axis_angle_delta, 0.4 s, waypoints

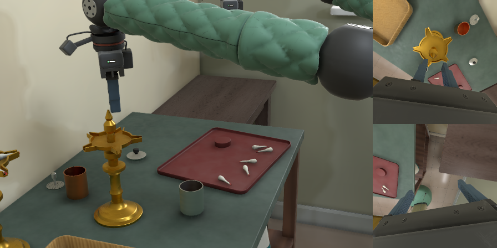R 665 -496 1079, 0 0 -100, 0 -100 0, 110. L 978 168 1089, 0 0 -100, 16 -99 0, 35. Camera 839 1219 1457, -1 -93 -37, -100 3 -4

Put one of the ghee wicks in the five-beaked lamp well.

right position: 0.0 0.0 0.0; rotation: -0.61 -0.79 -0.10 0.1
left position: -12.1 -8.8 -5.1; rotation: -0.08 0.86 -0.50 3.5; gripper: 2.2
